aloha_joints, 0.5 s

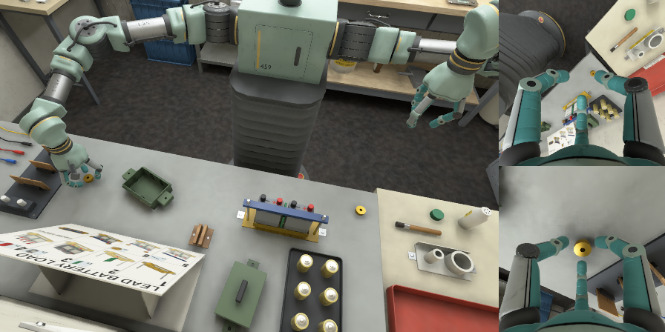R joints 98 61 -122 66 -100 82 -127, 505 -550 26, 0 0 -100, 26 -97 0, 46, tips 0 -31 147, 27 15 146, -27 15 147. L joints 120 79 -80 126 -131 161 58, 286 387 300, 0 0 -100, 26 96 0, 46, tips 0 31 146, 26 -15 146, -27 -16 146. Torso joints 367. Base. Camera 859 58 776, -56 -11 -82, -22 98 2
[2.102, 1.379, -1.397, 2.195, -2.280, 2.805, 1.020, 0.32, 0.000, 0.031, 0.146, 0.026, -0.015, 0.146, -0.027, -0.016, 0.146, 1.719, 1.072, -2.126, 1.158, -1.738, 1.433, -2.221, 0.32, 0.000, -0.031, 0.147, 0.027, 0.015, 0.146, -0.027, 0.015, 0.147, 0.367, 0.000, 0.000, 0.000]

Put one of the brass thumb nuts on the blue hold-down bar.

[2.102, 1.379, -1.397, 2.195, -2.280, 2.805, 1.020, 0.32, 0.000, 0.031, 0.146, 0.026, -0.015, 0.146, -0.027, -0.016, 0.146, 1.694, 1.069, -2.119, 1.149, -1.730, 1.410, -2.216, 0.29, 0.000, -0.026, 0.147, 0.024, 0.013, 0.146, -0.023, 0.013, 0.147, 0.367, 0.000, 0.000, 0.000]
